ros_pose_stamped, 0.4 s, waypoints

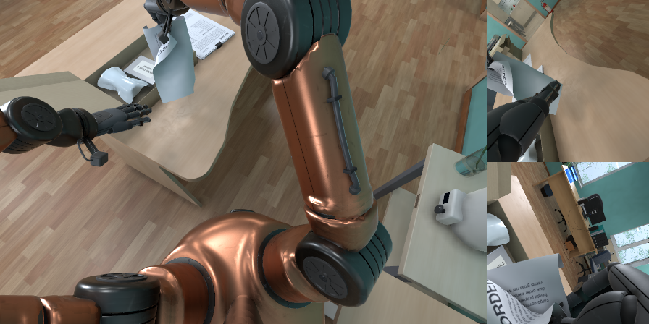R 680 31 1011, 36 -8 -93, 72 65 23, 0, tips 12 31 105, 16 44 106, 3 41 106, -10 37 102. L 390 170 939, 1 0 -100, -79 61 0, 25, tips 47 -87 62, 23 -121 81, 4 -129 86, -15 -122 82. Camera 40 -16 1401, 43 -12 -90, -26 -97 0
right_pose: {position: {x: 0.6797, y: 0.0306, z: 1.0110}, orientation: {x: 0.414, y: 0.890, z: 0.042, w: 0.185}}
right_gripper: {position: 0.0000}
right_thumb: {thumb_x: 0.0121, thumb_y: 0.0314, thumb_z: 0.1050}
right_index: {index_x: 0.0163, index_y: 0.0435, index_z: 0.1056}
right_middle: {middle_x: 0.0034, middle_y: 0.0409, middle_z: 0.1064}
right_ring: {ring_x: -0.0104, ring_y: 0.0370, ring_z: 0.1017}
left_pose: {position: {x: 0.3899, y: 0.1700, z: 0.9387}, orientation: {x: -0.440, y: 0.898, z: 0.000, w: 0.004}}
left_gripper: {position: 0.0253}
left_thumb: {thumb_x: 0.0469, thumb_y: -0.0871, thumb_z: 0.0623}
left_index: {index_x: 0.0226, index_y: -0.1212, index_z: 0.0809}
left_middle: {middle_x: 0.0038, middle_y: -0.1289, middle_z: 0.0857}
left_ring: {ring_x: -0.0151, ring_y: -0.1217, ring_z: 0.0819}

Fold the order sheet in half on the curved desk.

right_pose: {position: {x: 0.6663, y: 0.0221, z: 1.0084}, orientation: {x: 0.298, y: 0.934, z: 0.017, w: 0.199}}
right_thumb: {thumb_x: 0.0137, thumb_y: 0.0463, thumb_z: 0.0998}
right_index: {index_x: 0.0168, index_y: 0.0344, index_z: 0.1022}
right_middle: {middle_x: 0.0038, middle_y: 0.0358, middle_z: 0.1034}
right_ring: {ring_x: -0.0099, ring_y: 0.0362, ring_z: 0.1018}
left_pose: {position: {x: 0.3900, y: 0.1701, z: 0.9387}, orientation: {x: -0.440, y: 0.898, z: 0.000, w: 0.003}}
left_thumb: {thumb_x: 0.0467, thumb_y: -0.0872, thumb_z: 0.0624}
left_index: {index_x: 0.0228, index_y: -0.1217, index_z: 0.0807}
left_middle: {middle_x: 0.0039, middle_y: -0.1285, middle_z: 0.0861}
left_ring: {ring_x: -0.0144, ring_y: -0.1209, ring_z: 0.0823}
